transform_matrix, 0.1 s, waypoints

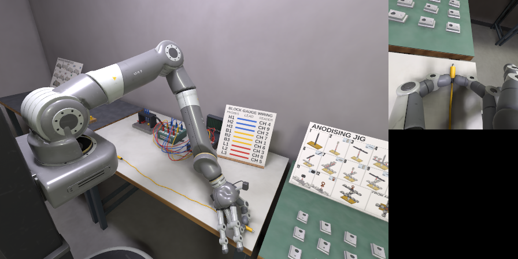R 401 -433 10, -5 -72 -69, -99 -8 15, 5, tips 0 -17 158, 30 115 165, 0 12 160, -30 115 165. Camera -100 -551 667, 70 52 -49, 61 -79 4
matrix: 0.162 -0.986 -0.047 0.401 -0.685 -0.078 -0.724 -0.433 0.710 0.149 -0.688 0.010; gripper: 0.005; thumb: 0.000 -0.017 0.158; index: 0.030 0.115 0.165; middle: 0.000 0.012 0.160; ring: -0.030 0.115 0.165

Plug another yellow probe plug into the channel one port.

matrix: 0.162 -0.986 -0.046 0.401 -0.689 -0.079 -0.721 -0.431 0.707 0.148 -0.692 0.015; gripper: 0.000; thumb: 0.000 -0.007 0.151; index: 0.030 0.107 0.170; middle: 0.000 -0.005 0.149; ring: -0.030 0.107 0.170
